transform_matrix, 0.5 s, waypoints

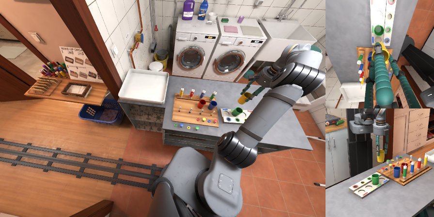R 669 -6 256, -1 0 -100, -26 -97 0, 52. Base. Camera -6 207 839, 41 29 -87, 57 -82 0
matrix: 0.967 -0.256 -0.007 0.669 -0.256 -0.967 0.002 -0.006 -0.008 0.000 -1.000 0.256; gripper: 0.052
base: 0.000 0.000 0.000

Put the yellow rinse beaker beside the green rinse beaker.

matrix: 0.966 -0.257 0.001 0.720 -0.257 -0.966 0.001 -0.107 0.001 -0.001 -1.000 0.178; gripper: 0.049
